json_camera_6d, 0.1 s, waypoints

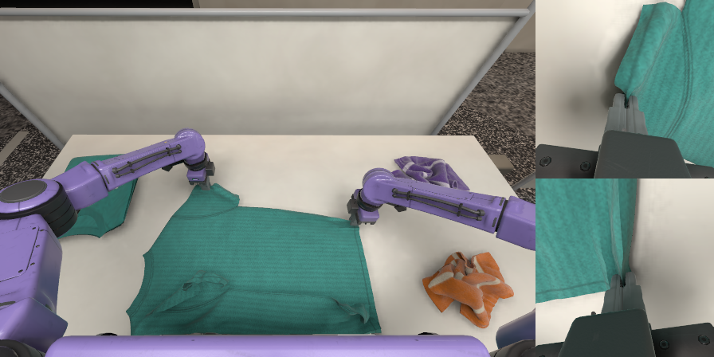R 286 139 765, 0 58 81, 1 -81 58, 4. L -215 25 809, 0 58 82, -1 82 -58, 4. Base. Head 0 54. Camera 1514, 0 -58 -81
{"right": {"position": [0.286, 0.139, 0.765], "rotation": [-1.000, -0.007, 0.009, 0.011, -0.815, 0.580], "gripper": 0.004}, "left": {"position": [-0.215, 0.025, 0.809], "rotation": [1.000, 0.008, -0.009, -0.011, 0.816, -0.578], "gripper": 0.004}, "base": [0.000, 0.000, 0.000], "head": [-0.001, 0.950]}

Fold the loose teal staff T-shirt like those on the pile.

{"right": {"position": [0.286, 0.135, 0.743], "rotation": [-1.000, -0.010, 0.008, 0.013, -0.813, 0.582], "gripper": 0.000}, "left": {"position": [-0.215, 0.028, 0.745], "rotation": [1.000, 0.009, -0.003, -0.009, 0.814, -0.580], "gripper": 0.000}, "base": [0.001, 0.000, 0.000], "head": [-0.018, 0.945]}
